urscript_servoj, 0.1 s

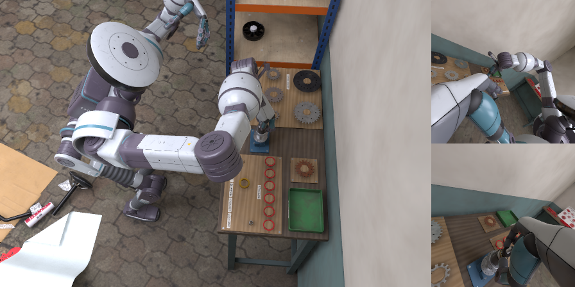R joints 155 16 -108 114 91 -101 145, 636 33 945, 0 0 -100, 60 -80 0, 14, tips 24 34 132, 26 82 135, 9 56 80. L joints 35 54 59 141 141 -87 73, 296 270 1151, -40 -86 -31, -92 35 19, 119, tips 21 14 152, 30 -130 154, 6 -130 154. Torso joints 275. Base. Camera 604 -827 2341, -9 47 -88, 99 14 -2
servoj([2.7098, 0.2773, -1.8901, 1.9937, 1.5904, -1.7635, 2.5288]) # right
rq_move(224) # right
set_thumb([0.024, 0.034, 0.132]) # right
set_index([0.026, 0.082, 0.135]) # right
set_middle([0.009, 0.056, 0.080]) # right
servoj([0.6037, 0.9498, 1.0374, 2.4677, 2.4649, -1.5247, 1.2782]) # left
rq_move(0) # left
set_thumb([0.021, 0.014, 0.152]) # left
set_index([0.030, -0.130, 0.154]) # left
set_middle([0.006, -0.130, 0.154]) # left
set_torso([0.275])
set_base([0.000, 0.000, 0.0000])

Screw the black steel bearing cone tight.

servoj([2.6904, 0.3956, -1.8608, 2.1227, 1.3640, -1.6071, 2.1648]) # right
rq_move(220) # right
set_thumb([0.024, 0.033, 0.133]) # right
set_index([0.026, 0.084, 0.135]) # right
set_middle([0.009, 0.056, 0.087]) # right
servoj([0.6041, 0.9532, 1.0329, 2.4668, 2.4629, -1.5222, 1.2769]) # left
set_thumb([0.021, 0.013, 0.152]) # left
set_base([0.000, 0.000, 0.0001])
